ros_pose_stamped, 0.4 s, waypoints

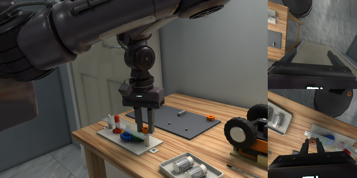R 381 -217 57, 0 0 -100, -27 96 0, 25. L 555 307 292, 0 0 -100, 0 100 0, 110. Base. Camera -135 -656 373, 71 65 -28, 65 -75 -9
right_pose: {position: {x: 0.3807, y: -0.2167, z: 0.0569}, orientation: {x: -0.137, y: 0.991, z: 0.001, w: 0.001}}
right_gripper: {position: 0.0245}
left_pose: {position: {x: 0.5547, y: 0.3069, z: 0.2921}, orientation: {x: -0.001, y: -1.000, z: 0.000, w: 0.001}}
left_gripper: {position: 0.1100}
base: {forward: 0.0000, left: 0.0000, turn_left: 0.000}

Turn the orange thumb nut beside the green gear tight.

right_pose: {position: {x: 0.3801, y: -0.2163, z: 0.0574}, orientation: {x: 0.003, y: 1.000, z: 0.001, w: 0.000}}
right_gripper: {position: 0.0355}
left_pose: {position: {x: 0.5546, y: 0.3071, z: 0.2921}, orientation: {x: 0.000, y: -1.000, z: 0.000, w: 0.000}}
base: {forward: 0.0002, left: 0.0002, turn_left: 0.000}
